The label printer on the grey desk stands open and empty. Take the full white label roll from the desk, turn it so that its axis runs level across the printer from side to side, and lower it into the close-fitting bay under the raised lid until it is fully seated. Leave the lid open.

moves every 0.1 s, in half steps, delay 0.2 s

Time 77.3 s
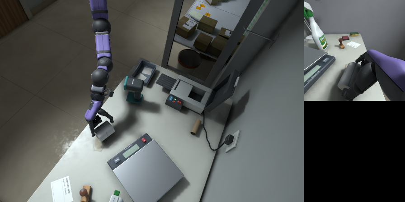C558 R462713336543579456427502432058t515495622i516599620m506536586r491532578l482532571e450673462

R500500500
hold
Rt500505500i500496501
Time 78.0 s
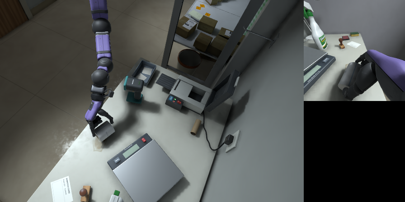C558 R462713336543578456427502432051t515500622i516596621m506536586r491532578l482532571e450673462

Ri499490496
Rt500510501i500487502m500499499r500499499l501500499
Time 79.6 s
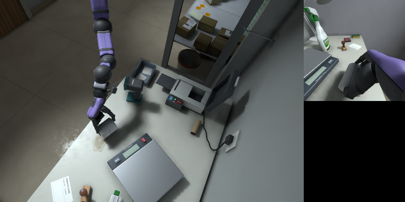C558 R472704339544579457429502430045t514501622i515590622m507531571r492529565l483531557e453673463

R604468532501490498500
R603472534502490501500
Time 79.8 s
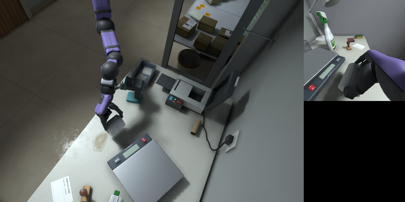C558 R479701341546579458431502428045t514501622i516590622m507532571r492529565l483531556e456673463

R603474534502492501500
R606474533502492501500
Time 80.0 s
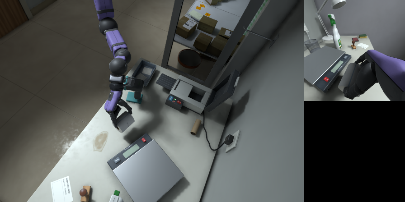C558 R490698345547579460433502426045t514501622i516590622m507532571r492529565l483531556e460672464

R605474535500492500500
R603472538500492500500t504528498i501476500m500501499r500500498
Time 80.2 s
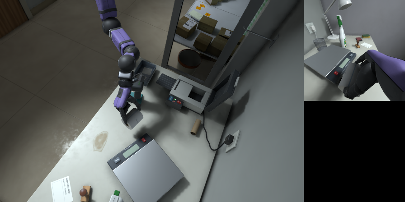C558 R501696348548579462435503424045t514501622i516590622m507532571r492529565l483531556e465671464

R601472541500492500500
R603472543499492502500
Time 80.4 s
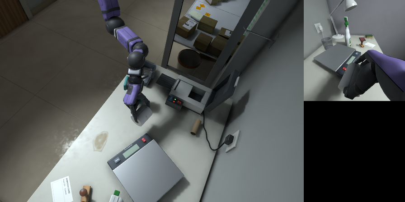C558 R511693352549579463437502422045t514501622i515590622m507532570r492529564l483531556e470670464

R601474546499492502500
R599476549499492502500
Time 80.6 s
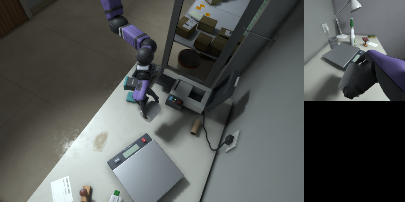C558 R524690357550579464440502420046t515501622i515590622m507532570r492529564l483531556e475668465

R598478551500492500500
R597482553500492500500
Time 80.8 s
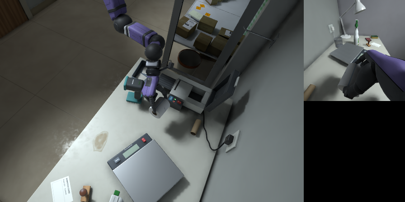C558 R532688361550579465441501419046t515501622i515590622m507533570r492529564l483531556e481666466

R597484556499492502500
R596490557499492502500
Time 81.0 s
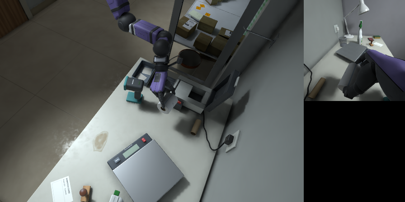C558 R544686368551579467444501417046t515501622i515590622m507533570r492529564l483531556e486664467

R598496558499492502500
R596504557500492500500
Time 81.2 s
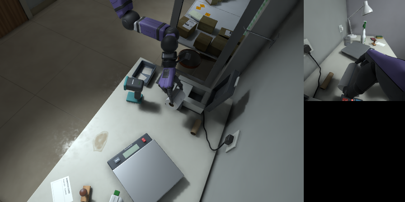C558 R551685373551579467446500416046t515501622i515590622m507533570r492529564l483531556e491662469

R596510557500492500500
R591514554500492500500t501527498
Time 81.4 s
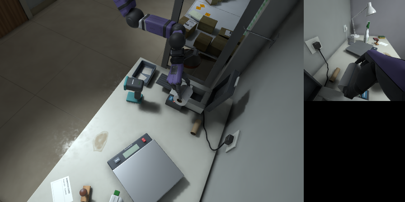C558 R561686379552579469448500415046t515501622i515590622m507533570r492529564l483531556e495659472

R581518551500492500500
R563518542500494500500
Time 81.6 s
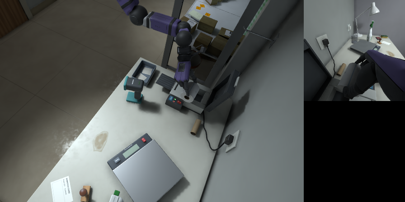C558 R571687384553579470450500413046t515501622i515590622m507533570r492529564l483531556e500657474

R543514530500496500500
R525510517500496500500
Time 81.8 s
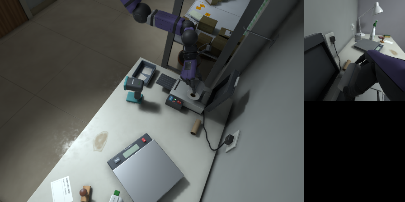C558 R578689389553579471452500412046t515501622i515590622m507533570r492529564l483531556e503655476

R512508507
R503508502
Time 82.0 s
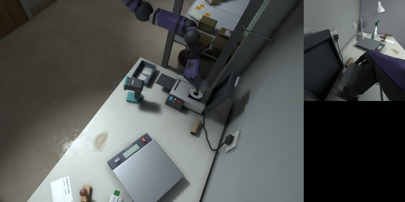C558 R581691391554580472453500412046t515501622i515590622m507533570r492529564l483531556e504654477

hold
R500502500
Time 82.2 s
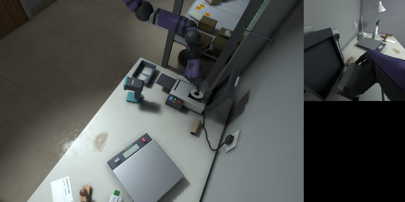C558 R581692391554580472454500411046t515501622i515590622m507533570r492529564l483531556e504654477

hold
hold
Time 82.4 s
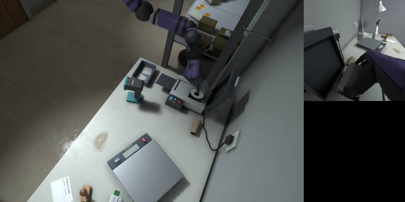C558 R581692391554580472454500411046t515501622i515590622m507533570r492529564l483531556e504654477

hold
R504510498501502498500
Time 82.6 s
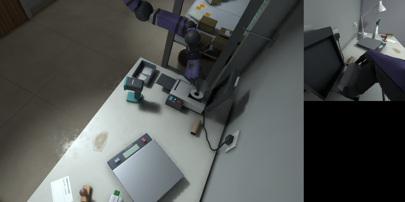C558 R581692391554580472454500411046t515501622i515590622m507533570r492529564l483531556e504654477

R505522496502502497500
R504530498
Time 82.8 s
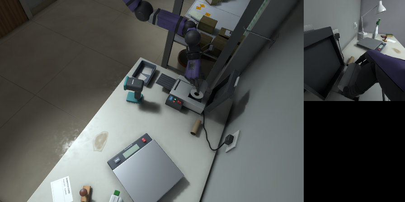C558 R582694391554579472453501412046t515501622i515590622m507533570r492529564l483531556e504654477

R501532498503500499500
R500532500
